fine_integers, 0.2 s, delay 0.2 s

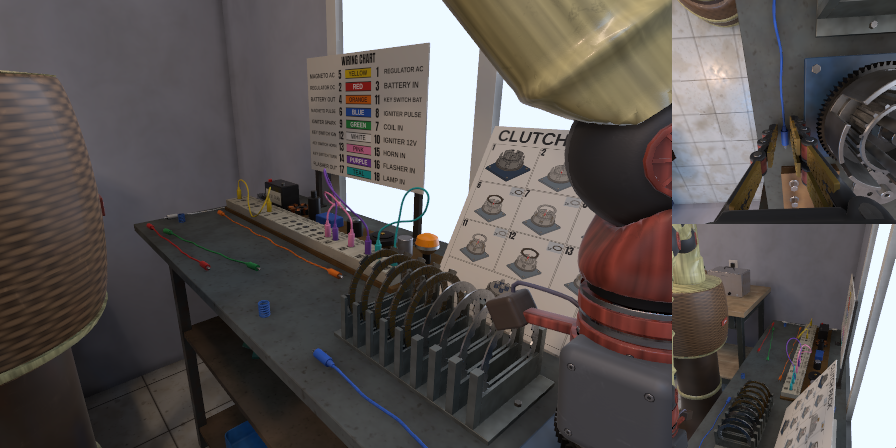R 355 -676 22, 0 -10 -99, 100 -4 0, 20. Camera 104 -704 330, 59 74 -31, 77 -63 -3
35518,-67605,2200,22062,21274,-1120,1998

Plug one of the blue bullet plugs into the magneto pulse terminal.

35685,-67643,2011,21995,21276,-1151,13
